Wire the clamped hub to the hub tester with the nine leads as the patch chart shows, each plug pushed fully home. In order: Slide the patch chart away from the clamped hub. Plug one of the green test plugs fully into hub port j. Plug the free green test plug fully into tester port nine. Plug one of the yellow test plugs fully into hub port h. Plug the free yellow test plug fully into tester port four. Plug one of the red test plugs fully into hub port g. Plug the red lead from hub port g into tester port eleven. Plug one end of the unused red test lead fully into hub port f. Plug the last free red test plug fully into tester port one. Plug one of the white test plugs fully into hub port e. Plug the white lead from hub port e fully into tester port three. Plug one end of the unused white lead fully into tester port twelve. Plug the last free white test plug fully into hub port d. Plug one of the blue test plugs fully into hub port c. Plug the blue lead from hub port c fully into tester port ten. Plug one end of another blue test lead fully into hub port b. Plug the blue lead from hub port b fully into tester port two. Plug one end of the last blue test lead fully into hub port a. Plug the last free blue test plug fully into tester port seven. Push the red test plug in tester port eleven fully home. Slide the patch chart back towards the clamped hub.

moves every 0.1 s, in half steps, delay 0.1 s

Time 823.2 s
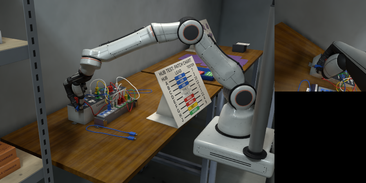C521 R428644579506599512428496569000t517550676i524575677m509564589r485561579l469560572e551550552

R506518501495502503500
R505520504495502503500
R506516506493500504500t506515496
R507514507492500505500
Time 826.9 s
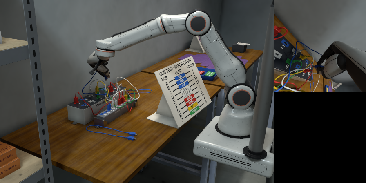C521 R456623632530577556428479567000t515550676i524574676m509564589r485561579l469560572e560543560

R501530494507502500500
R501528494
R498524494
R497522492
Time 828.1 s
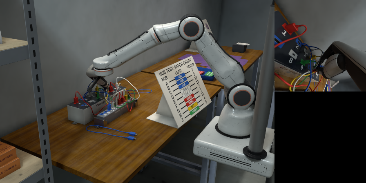C521 R455635629531574560430476567000t515550676i524574676m509564589r485561579l469560572e554547559

R504500499487500509500
R507500500482500512500
R504502499480500513500
R504506499487500509500
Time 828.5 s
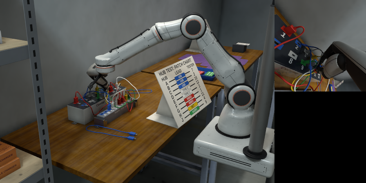C521 R455637629526582552431478569000t515550676i524574676m509564589r485561579l469560572e558545561

R503508501495500503500
R503510501
R503508501
R505506504
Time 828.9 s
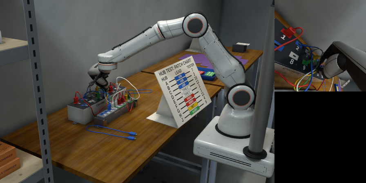C521 R455639629524584548432479570000t515550676i524574676m509564589r485561579l469560572e558545561

R506502506
R507502507
R506502506503502498500
R503504498513502491500
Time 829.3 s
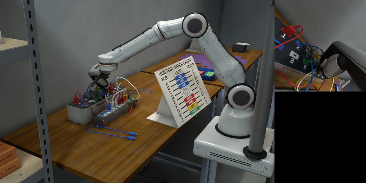C521 R455640630524584548432479570000t515550676i524574676m509564589r485561579l469560572e558545561

R498508489525500486500
R494510487525500486500
R494510487518500488500
R498508494510500493500
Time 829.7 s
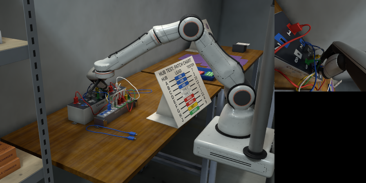C521 R454640628531574560430475567000t515551676i524574676m509564589r485561579l469560572e552549559

hold
R504504499
R504504499
hold
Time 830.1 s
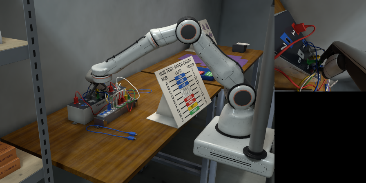C521 R454640628532572562430474566000t515551675i524575676m509564589r485561579l469560572e551550558

R507500503491500504500
R508498504481502510500
R507498507474502515500
R507498507468504516500
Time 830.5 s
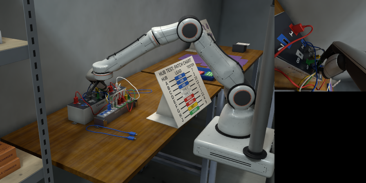C521 R454640628529579555431477569000t515551675i524575677m509564589r485561579l469560572e555547560

R507498507466504518500
R506498506467504519500
R508498504472502519500
R506496506477502515500
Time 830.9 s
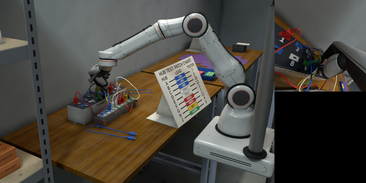C521 R455640628519592534436485575000t516551675i523575677m509564589r485561579l469560572e561543564

R504496502485502510500
hold
hold
R501502497t507520494i503482493
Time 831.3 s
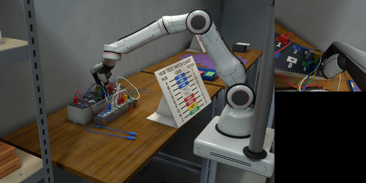C521 R455640629514596526437489577000t516551675i523576677m509564589r485561579l469560572e563542565

R502504496501500502500t509532488i506471487m500499501r500499501l501499501
R502508496t510536485i507467483l501499500
R502510496t510536485i507465483m500500499r500500499
R503512498t510536485r500501499
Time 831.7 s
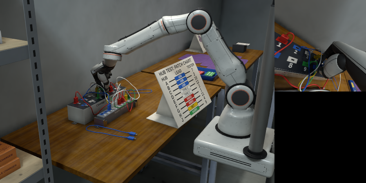C521 R455641628513595527437487577000t515553675i523576677m509563590r485560580l469559573e563542564

R505514497503500501500i507465482
R505518497
R505520497
hold
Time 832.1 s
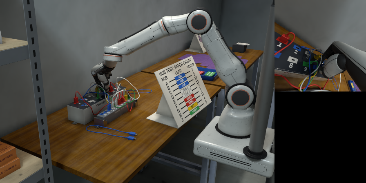C521 R455641628512595528437486576000t514554675i524576677m509564589r486561580l469559572e563542564

hold
hold
hold
R505516497500500500500
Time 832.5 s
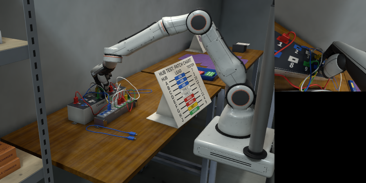C521 R455642628513595528437486576000t514554675i524576677m509564589r486561580l469559572e563542564

R507518496
R507520496500500500500
R507524496500500500500
hold
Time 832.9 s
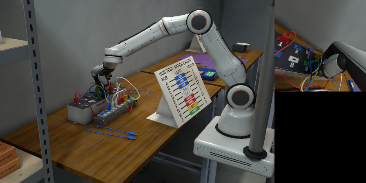C521 R455642628511595529437484576000t514554675i524576677m509564589r486561580l469559572e563541564

hold
hold
R506516498t511530489i506469486l500501500
R506508498t510526491i505473488
R506502498t510523492i504476490
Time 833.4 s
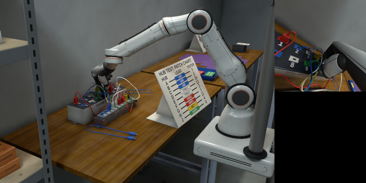C521 R455642628511595529437484576000t514554675i523576678m509564589r486561580l469560572e563541564

R507498500t510521493i504477491
R504498499t509520494i504478492
R504498499t509519494i504480492
hold
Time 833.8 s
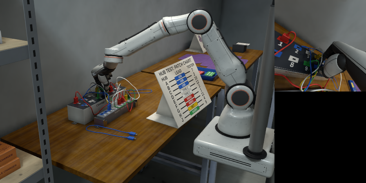C521 R455642628512595529437485576000t514553676i523576678m509564589r486561580l468560572e564541564

Rt508519494i503481492
Rt508518495i502481493
R503498498t507512497i501489496m500500503r500499502l501499502
Rt506500500i499503499m500499510r500497509l502497507
R503498498t506491501i498512500m500496512r500498507l501498507
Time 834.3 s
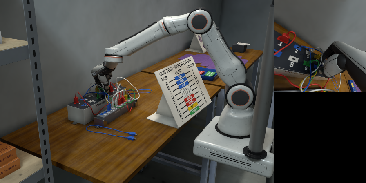C521 R455642628512595528437485576000t516553676i524578678m509563593r486559583l469558575e564541564

Rt506490501i497513500m500499512r500498510l500498504
Rt504490500i497511500m500500508r500499507l500499502
R503498501t502492500i498504500r500498504l500500502
R503496501m499501503r500500502l501500502
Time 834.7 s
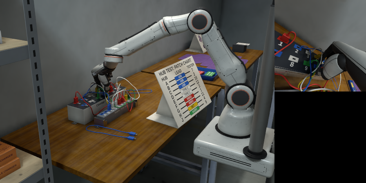C521 R455641628512595529437485576011t521543676i521591678m509562605r486557593l469556580e564541564

R502494499i500499500m499500502l501500502
R499488498t501497501l500500502
R497480495t501499501l500500502
R494468494m500500499
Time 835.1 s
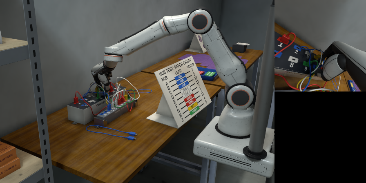C521 R455639627512595529437485576015t522539677i522590678m508562607r486557594l469557583e564541563

R493458493t501501500l501499501
R490442492t501502500l501499501
R489430490t500503500
R490428492t499503500
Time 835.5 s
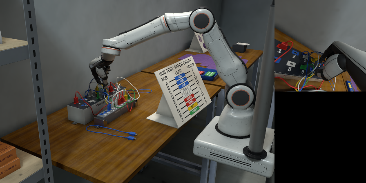C521 R452628625512595529437485576013t523541677i522589678m509562606r486557594l470556584e566540562

R494438494
R498464497
hold
hold
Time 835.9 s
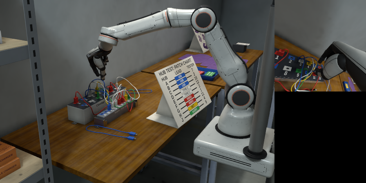C521 R451619624512595529437485576011t522543677i522589678m509562606r486557594l470555584e567539562

hold
hold
hold
R502488475
R502478444i501500500
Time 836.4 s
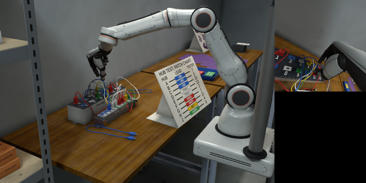C521 R451619622512595528437485576011t522543677i522589678m509562606r486557594l470555584e567539561

R497468416500498500500
R492470405498492501500
R484488406491472501500
R477512417484454501500
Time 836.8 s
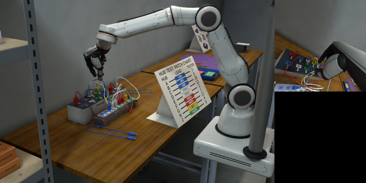C521 R448614603509596528430486570011t522543677i523589678m509562606r486557594l470555584e571536556

R476518423480440499500
R482514421480434499500
R494508425484438501500
R503510428486442500500i499500500
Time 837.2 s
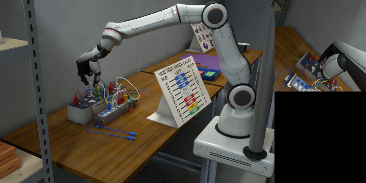C521 R443618585501598519406494533011t522543677i523589678m509562606r486557594l470555584e577534556

R511512433487444499500
R519518437489448498500
R525524440489450498500
R531528441489450498500
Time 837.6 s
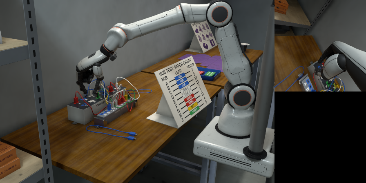C521 R446623570497599513400498494011t522543677i522589678m509562606r486557594l470555584e580533556

R536532445491450497500
R543534445491448494500
R553540449491446494500
R563546449493442493500
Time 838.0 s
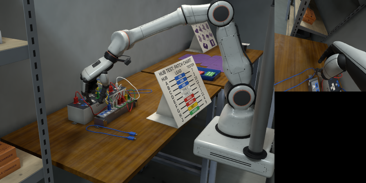C521 R455631557497600508410501456011t522543677i522589678m509562606r486557594l470555584e581532557

R574554452493438493500m499500500
R586560460495434492500
R592566469496436491500i501500500
R587568476496442491500
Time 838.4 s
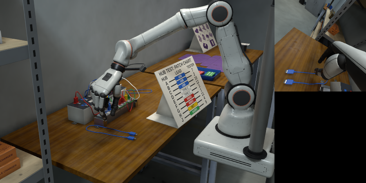C521 R472644548500600506440504420011t522543677i523589678m508562606r486557594l470555584e580533557

R572564482497456492500
R541550490497478495500i500501500m499500499
R520534494
R507516500
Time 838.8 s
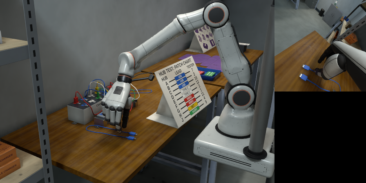C521 R482655545502600505458505409011t522543677i524589678m507562606r486557594l470555584e576534558

R504502502i500501500m499500500
R504498502500500500500
Ri501501501m499500500
R507504500500504500500m499500500
